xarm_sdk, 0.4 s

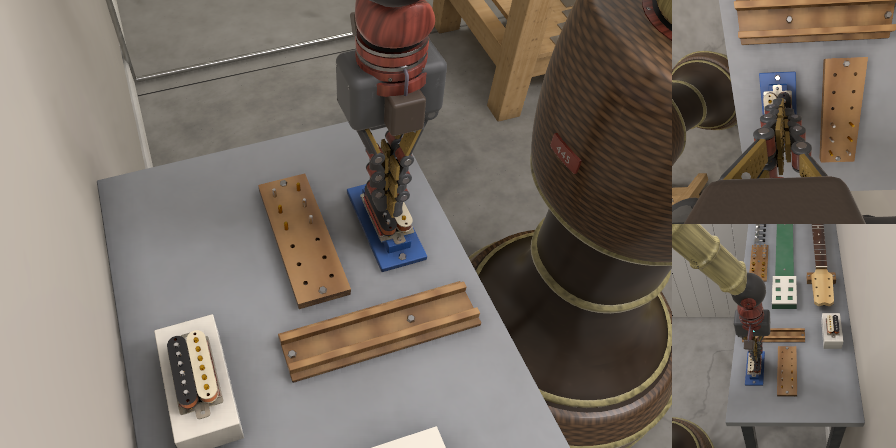R 517 57 74, 0 7 -100, 100 -9 0, 0. Camera 751 464 644, -24 -55 -80, -92 40 0
arm.set_servo_cartesian([517.3, 57.3, 74.0, -179.9, -3.9, 84.8])
arm.set_gripper_position(0)

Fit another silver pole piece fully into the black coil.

arm.set_servo_cartesian([515.5, 57.2, 59.0, -179.9, -3.9, 84.8])
